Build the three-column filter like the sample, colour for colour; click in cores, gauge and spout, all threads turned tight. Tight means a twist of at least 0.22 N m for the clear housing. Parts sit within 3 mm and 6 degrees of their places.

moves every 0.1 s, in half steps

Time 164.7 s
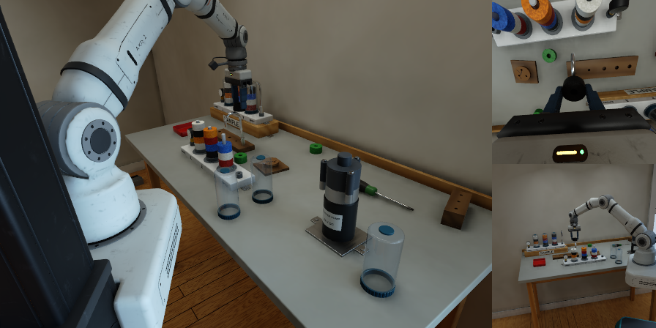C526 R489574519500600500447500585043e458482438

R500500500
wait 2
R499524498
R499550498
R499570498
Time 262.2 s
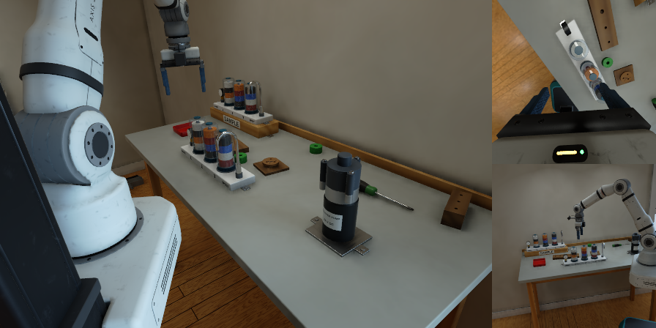C526 R449552490501600500599499513100e437454406

hold
hold
hold
hold
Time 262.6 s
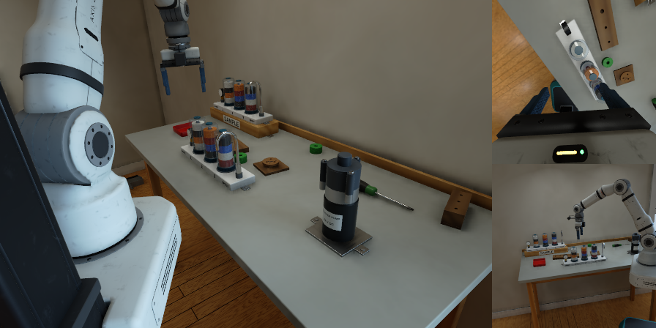C526 R449552490500600500599500514100e437454406

hold
hold
hold
hold
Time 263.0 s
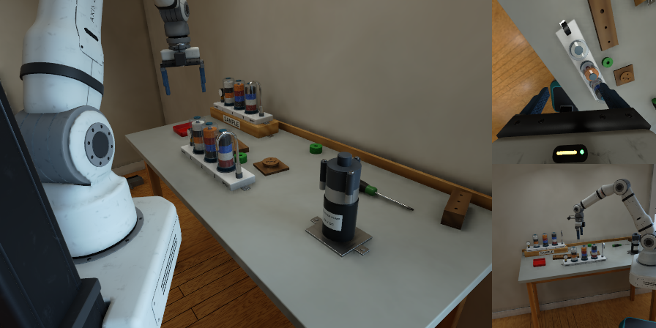C526 R449552490500600500599500514100e437454406

done
